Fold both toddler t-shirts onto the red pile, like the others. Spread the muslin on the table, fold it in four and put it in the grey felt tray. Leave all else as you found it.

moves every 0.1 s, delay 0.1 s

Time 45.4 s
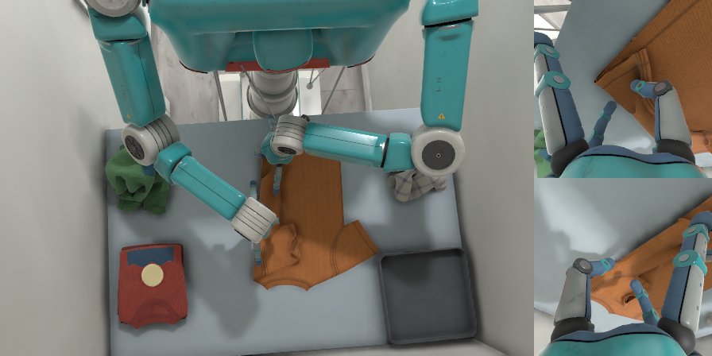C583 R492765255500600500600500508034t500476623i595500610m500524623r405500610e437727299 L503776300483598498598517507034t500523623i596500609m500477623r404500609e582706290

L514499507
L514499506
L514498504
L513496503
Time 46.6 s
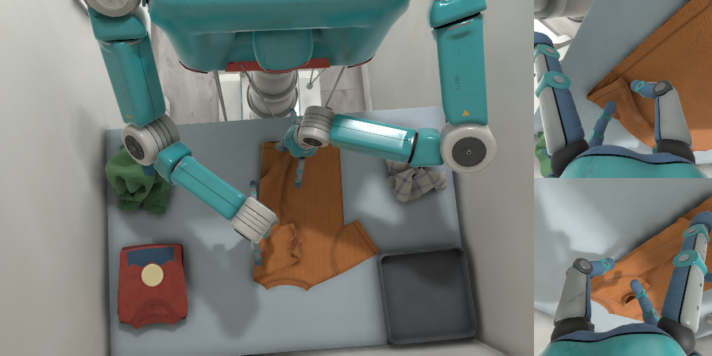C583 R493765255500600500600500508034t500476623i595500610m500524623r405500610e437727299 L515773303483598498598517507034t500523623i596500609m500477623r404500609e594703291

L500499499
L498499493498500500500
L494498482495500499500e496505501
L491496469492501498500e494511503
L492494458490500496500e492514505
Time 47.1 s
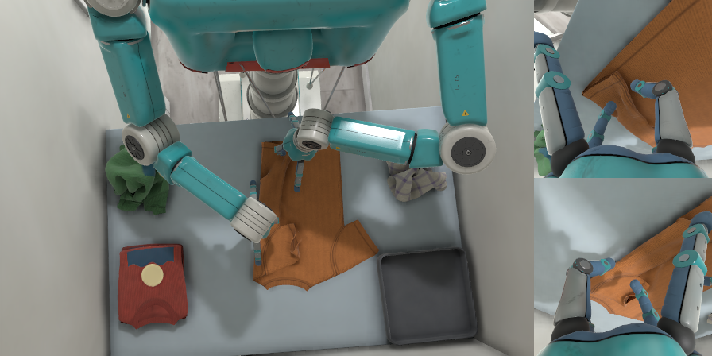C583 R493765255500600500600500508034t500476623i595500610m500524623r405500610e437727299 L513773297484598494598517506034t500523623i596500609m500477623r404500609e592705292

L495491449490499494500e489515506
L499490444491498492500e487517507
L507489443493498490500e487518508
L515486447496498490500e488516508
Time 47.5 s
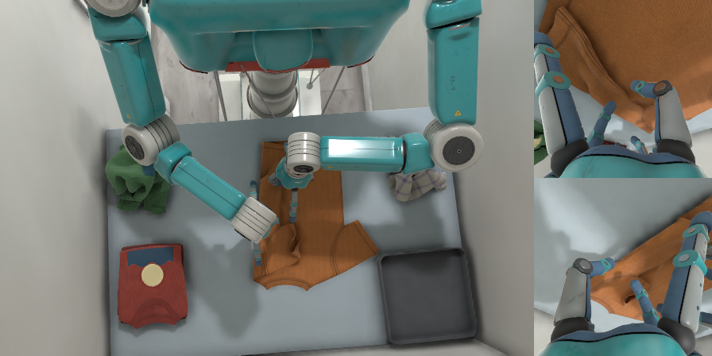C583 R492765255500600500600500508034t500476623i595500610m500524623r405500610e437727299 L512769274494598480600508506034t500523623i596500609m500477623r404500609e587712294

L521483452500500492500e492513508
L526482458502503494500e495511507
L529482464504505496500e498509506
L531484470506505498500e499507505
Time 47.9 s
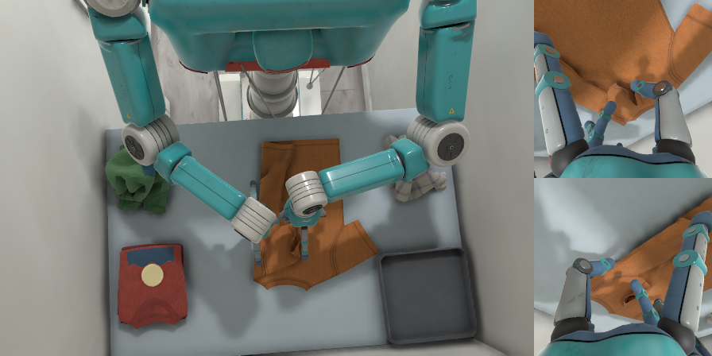C583 R492765255500600500600500508034t500476623i595500610m500524623r405500610e437727299 L523763253504598482600497504034t500523623i596500609m500477623r404500609e584717297

L532488476508505500500e500506504
L531492482508505501500e501505504
L528495489507505501500e501505504
L523497493506505502500e500504504
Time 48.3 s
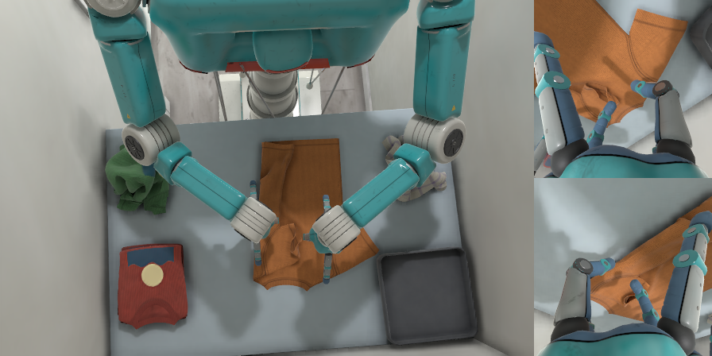C583 R493765255500600500600500508034t500476623i595500610m500524623r405500610e437727299 L536759244502600493600497497034t500523623i596500609m500477623r404500609e585719299

L518499496505504502500e500504503
L512499499504502501500e500502502
hold
L501498500
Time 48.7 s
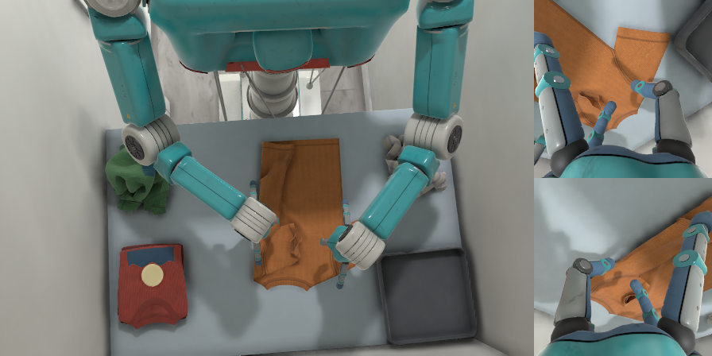C583 R493765255500600500600500508034t500476623i595500610m500524623r405500610e437727299 L543758242500600500600500492034t500523623i596500609m500477623r404500609e585720300

hold
hold
hold
B500500505
B500500519
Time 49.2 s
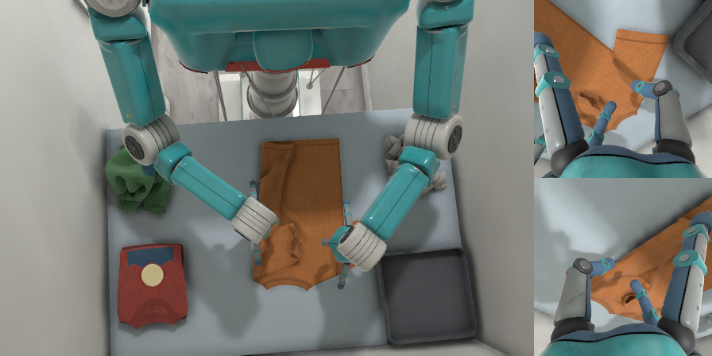C583 R493765255500600500600500508034t500476623i595500610m500524623r405500610e437727299 L543758242500600500600500492034t500523623i596500609m500477623r404500609e585720300

B500500538
R501498501 L501498502 B500501550
L501499501 B500503550
B500505543
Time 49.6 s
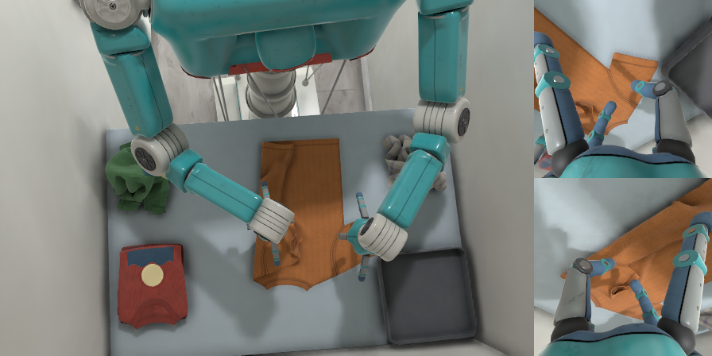C583 R505764254500600500598500521034t500476623i595500610m500524623r405500610e444727291 L557758249500600500600500505034t500523623i596500609m500477623r404500609e591720311

L500499500 B500506527
hold
R498498501 L498498501
hold
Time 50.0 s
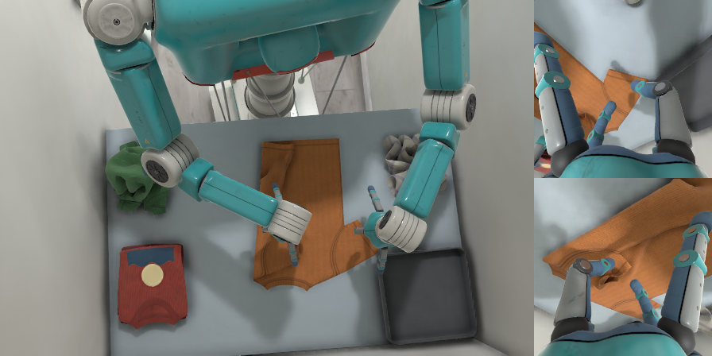C583 R510765254500600500597500525034t500476623i595500610m500524623r405500610e447727288 L562758251500600500600500509034t500523623i596500609m500477623r404500609e593720315

hold
hold
B500500500
R500498501 L500501501
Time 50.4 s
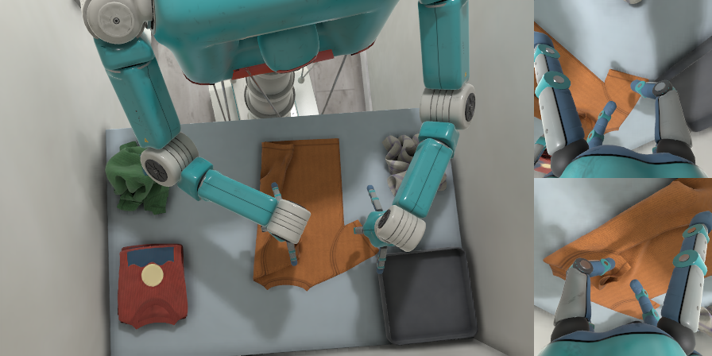C583 R510765254500600500597500525034t500476623i595500610m500524623r405500610e447727288 L562758251500600500600500509034t500523623i596500609m500477623r404500609e593720315

R500497501e501506498 L500506501e504504499
Re501510496 L500511501e506509498
Re501513495 L500514501e506512498
Re502512495 L499514501e505513498
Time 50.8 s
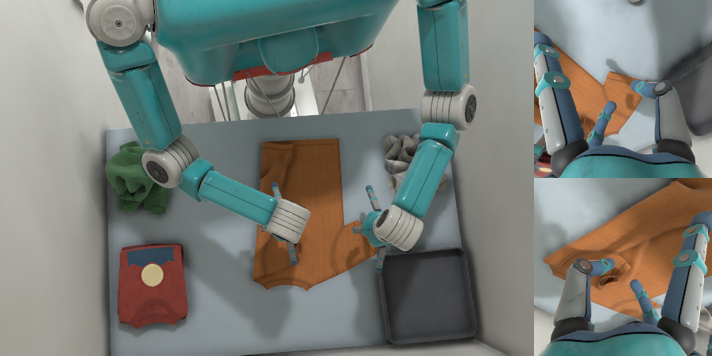C583 R510765254500600500597500525034t500476623i595500610m500524623r405500610e447730287 L562763251500600500600500509034t500523623i596500609m500477623r404500609e594723314

R500498501e502512496 L500514501e504513498
Re502511496 L500512500e504511498
R500499501 L500508500e504507498
L500503501e503502499
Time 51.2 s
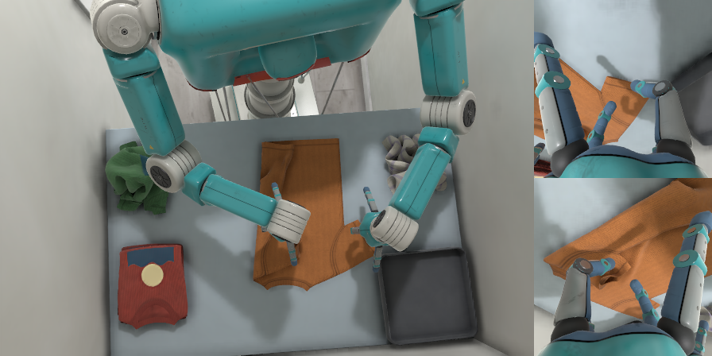C583 R510765254500600500597500525034t500476623i595500610m500524623r405500610e448734285 L562769251500600500600500509034t500523623i596500609m500477623r404500609e596727314

Le502499500
hold
hold
R502500505500501500500t500501500i502500498m500499500r499500499 L500500500t500498500m500502500
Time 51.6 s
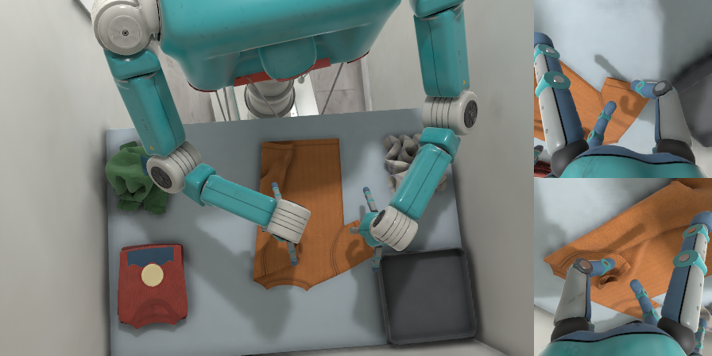C583 R510764254500600500597500525034t500476623i595500610m500524623r405500610e448735285 L562769251500600500600500509034t500523623i596500609m500477623r404500609e597727313

R505499512500502500500t500503499m500495499e500501500 L499500499t500496499m500506498
R508499520500503500500t500514494i499500500m500480491r501500501e498499498 L499500498t500488495i498500502m500518492r502500502
R511500524500504500500t500502499i502500498m500497499r499500499e498497497 L499501497t500496499i500500499m500505498r500500499
R514501529500504500500t500512495i501500499m500483492r501500500e501496497 L499502497500501500500t500490496i498500501m500513494r502500501
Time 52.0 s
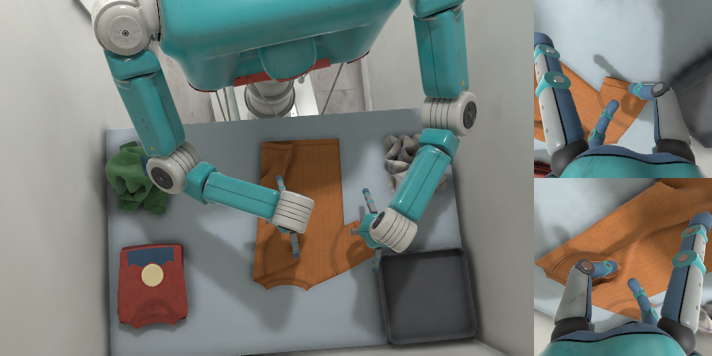C583 R513765262500600500598500521014t500485620i592500612m500513619r406500610e448735285 L562770250500600500600500509014t500515620i595500610m500488619r405500609e596727313

R515501532500505500500t500495503i504500497m500507504r498500498e503496497 L499502497t500501501i501500499m500498502r499500499
R517502533500505500500t500504499i502500498m500494498r499500499e506496497 L498502496t500505502m500493504r498500498
R518502532500505500500t500493504i503500497m500510505e509494497 L498502496i502500498r498500498
R518503532500505500500i502500498e511493497 L499502497499501500500i503500497r497500497
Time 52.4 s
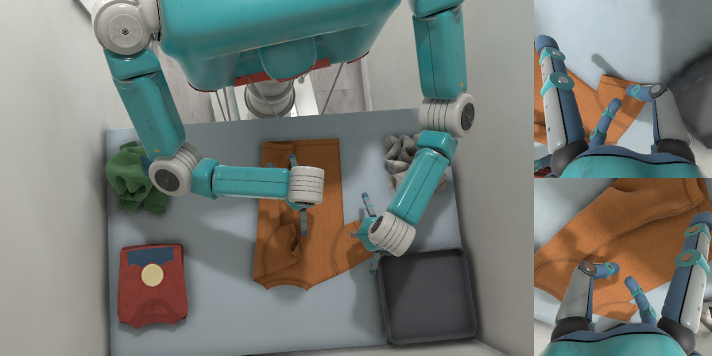C583 R520766275500600500599500514013t500485621i594500610m500512620r407500612e451733283 L561772248500600501600500509022t500518622i594500611m500484622r407500611e594726312

R518503531500505499500r497500497e513491497 L499502497i503500497
R519503532501504500500e515490497 L499502497i502500498r497500497
R521502532501503500500e520487496 L499501497
R524503532r498500498e524486497 L500501497
